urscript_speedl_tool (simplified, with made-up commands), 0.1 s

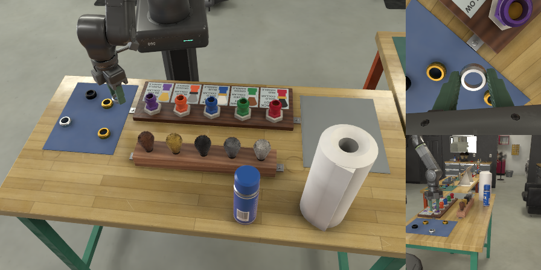R -298 710 752, -1 100 0, 63 1 -78, 35. Camera 1566, -5 77 64, 100 6 0

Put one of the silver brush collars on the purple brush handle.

speedl(in_tool([0.156, 0.132, -0.045, -0.03, -0.01, -0.70]), a=5)
rq_move(192)
